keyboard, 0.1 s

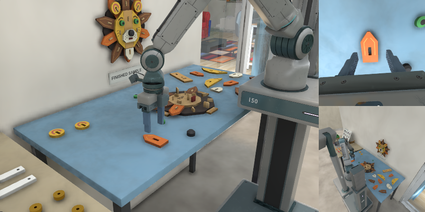R -21 421 829, 0 100 1, 58 -1 81, 62. Base. Camera 1302, 0 39 92, 100 1 0

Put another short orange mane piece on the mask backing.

> f4 s2 e1
